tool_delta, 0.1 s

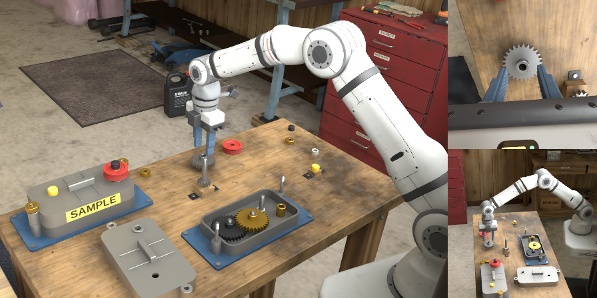R -15 683 1149, 0 100 0, 63 0 -78, 43. Base. Camera 746, 3 51 86, 100 -6 0

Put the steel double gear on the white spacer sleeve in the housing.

R500501517 B500500500
